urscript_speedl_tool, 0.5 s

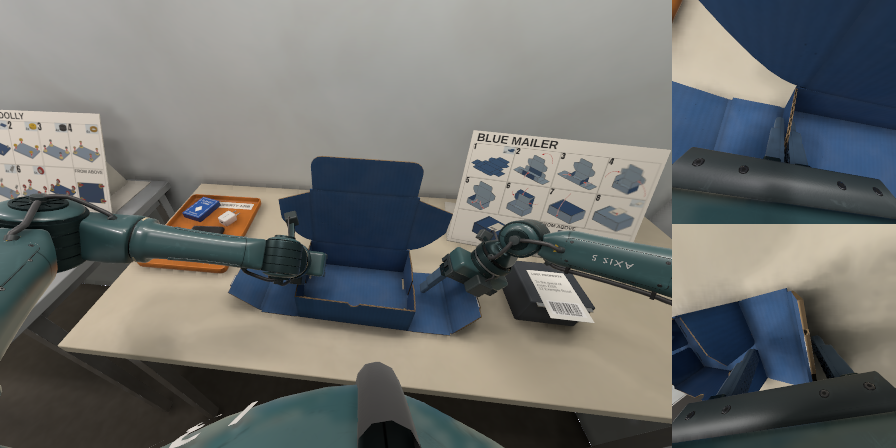R 235 503 326, -42 90 6, 89 43 -13, 75. L -67 493 402, 10 80 59, 99 0 -17, 3. Base. Camera 534, 0 67 74, 100 0 0

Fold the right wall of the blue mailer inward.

speedl(in_tool([-0.004, -0.021, 0.030, -0.41, -0.01, 0.00]), a=5) # right
rq_move(88) # right
speedl(in_tool([0.000, 0.001, 0.000, 0.00, 0.00, -0.01]), a=5) # left
rq_move(255) # left
set_base([0.000, 0.000, 0.000])
